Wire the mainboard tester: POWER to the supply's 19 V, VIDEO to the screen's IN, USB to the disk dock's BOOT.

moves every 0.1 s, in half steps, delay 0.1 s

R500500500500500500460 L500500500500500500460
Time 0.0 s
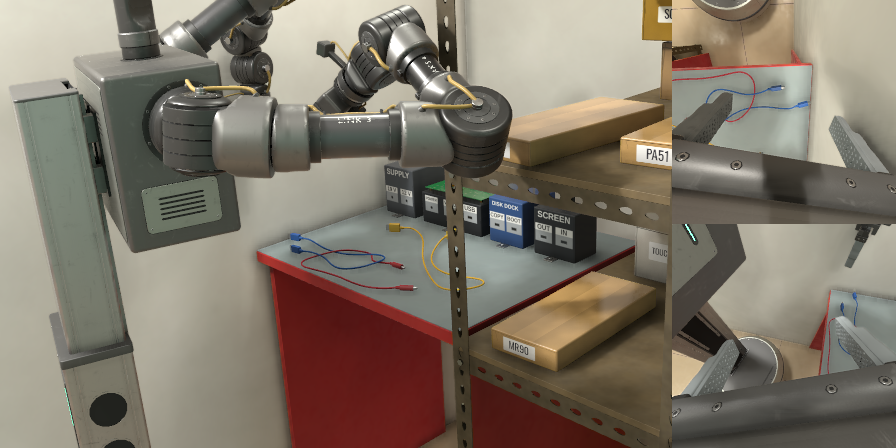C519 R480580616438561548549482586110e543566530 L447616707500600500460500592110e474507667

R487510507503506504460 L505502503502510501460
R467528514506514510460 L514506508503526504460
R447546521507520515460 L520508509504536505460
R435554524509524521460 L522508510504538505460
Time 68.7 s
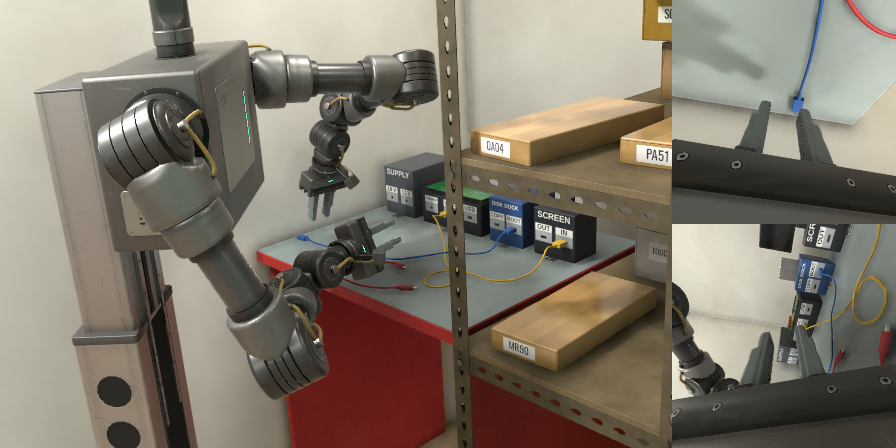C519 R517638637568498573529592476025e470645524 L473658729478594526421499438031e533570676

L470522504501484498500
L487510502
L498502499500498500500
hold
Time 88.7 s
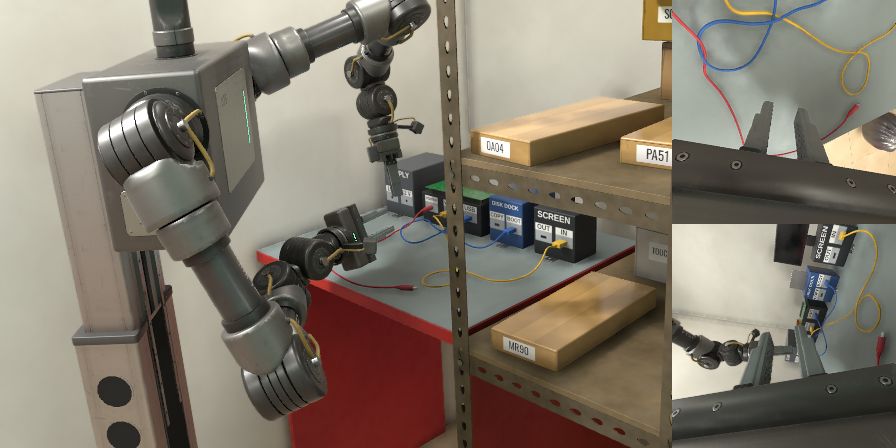C519 R514626621568499573529593475025e469645509 L522640698514596474506473404025e530532676

L468500391489526494500
L474510394492524493500
L480516395496522491500
L488524398500518488500
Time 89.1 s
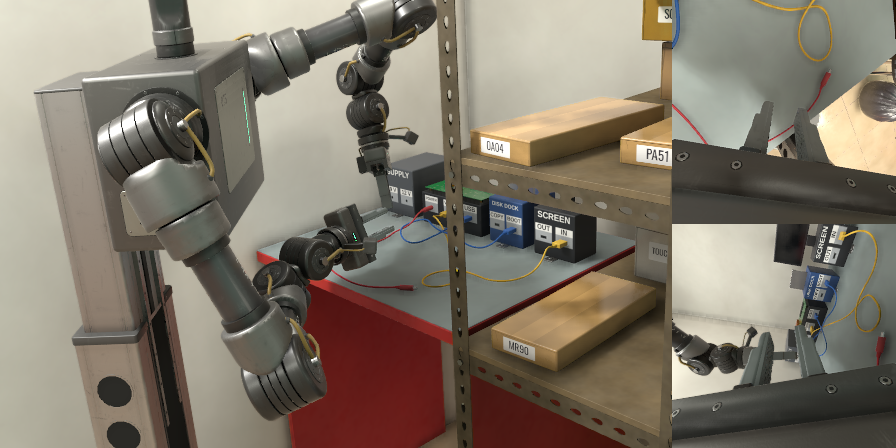C519 R514626620568499573529593475025e469645509 L516640676513593466487467406025e532532667

L491534399503516486500
L499544406507512483500
L508552415510510482500
L515556431513508484500e510562423
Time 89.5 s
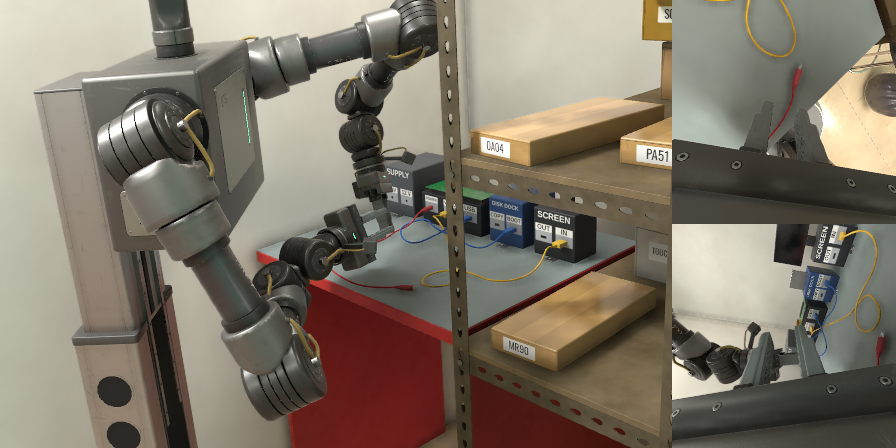C519 R514626620568499573529593475025e469645509 L515648655519593467473473407025e536540655

L518558446515504485500
L518552462514502487500
L517544477510502490500
L510526490506500494500
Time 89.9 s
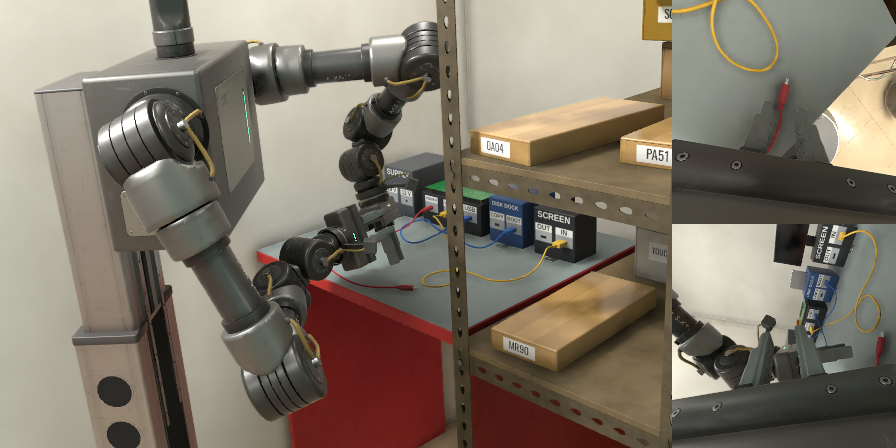C519 R514626620568499573529593475025e469645509 L519660644527593476468485406025e538553638

hold
hold
hold
L505514496
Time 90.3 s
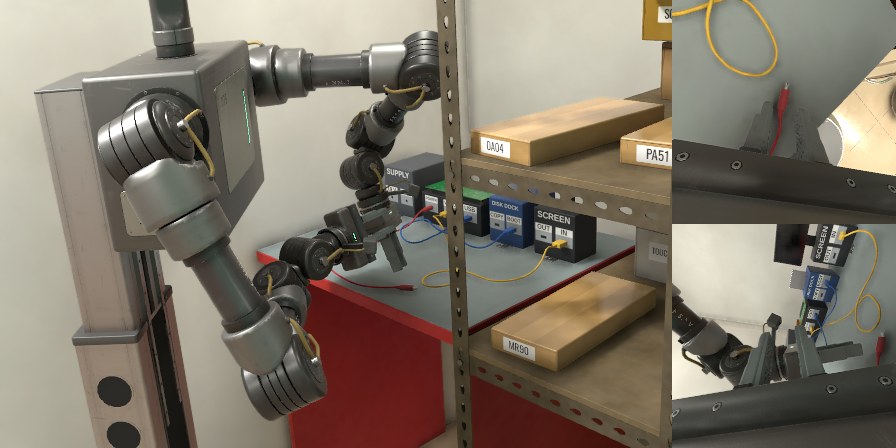C519 R514626620568499573529593475025e469645509 L520662644529593477468487406025e537557633

L508532493
L509538491500502500500
L511534492
L507526495
